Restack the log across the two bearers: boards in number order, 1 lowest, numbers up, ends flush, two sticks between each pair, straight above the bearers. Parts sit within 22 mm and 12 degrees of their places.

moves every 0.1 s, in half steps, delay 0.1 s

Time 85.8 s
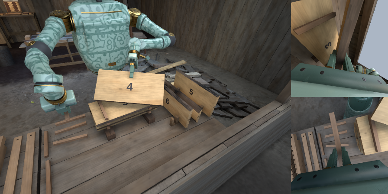C538 R415612366480591536587500549015e383558406 L484602425499561420498420439020e543572511

L469534491464458496500
L469536493465460492500
L468536495463460488500
L464536496464466486500
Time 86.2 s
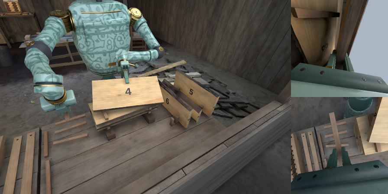C538 R415612366480591536587500549015e383558406 L477612423531537412512407465020e518598509

L462534500464472484500e408546494
L465526501466484483500e433526491
L474518500469496481500e457514493
L486512502476502484500e478506497
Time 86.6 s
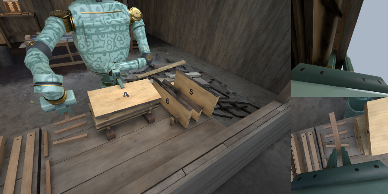C538 R415612366480591536587500549015e383558406 L471619422549515414508401488020e505605508

L495506503483500489500e486504498
L500502502
hold
L498496502494500497500
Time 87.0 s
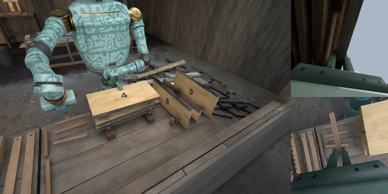C538 R415612366480591536587500549015e383558406 L469622422549502413501400498020e502606507

L500494502492500497500
hold
L500494502494500497500
hold
